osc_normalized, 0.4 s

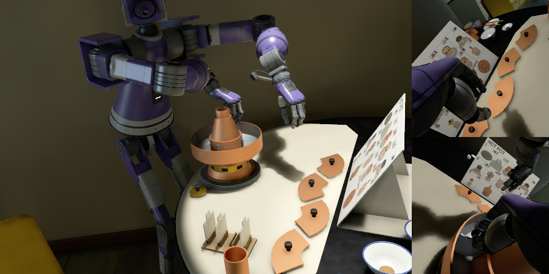R 323 137 193, 7 4 -100, 96 28 8, 1, tips 15 37 125, 24 52 126, 6 54 125, -10 42 56. L 560 162 216, 0 0 -100, -96 29 0, 29, tips 15 -25 124, 24 -69 125, 6 -69 125, -10 -40 66. Base. Camera 1248 -812 712, -70 60 -40, 69 71 -14

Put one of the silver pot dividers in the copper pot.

[0.000, 0.000, 0.000, 0.000, 0.000, 0.000, 0.76, 0.000, -0.038, 0.002, 0.002, 0.056, 0.001, 0.000, 0.044, 0.001, 0.000, -0.001, 0.022, 0.000, 0.000, 0.000, 0.000, 0.000, 0.000, 0.40, 0.000, 0.000, 0.000, 0.000, 0.000, 0.000, 0.000, 0.000, 0.000, 0.000, 0.000, 0.000, 0.000, 0.000, 0.000]
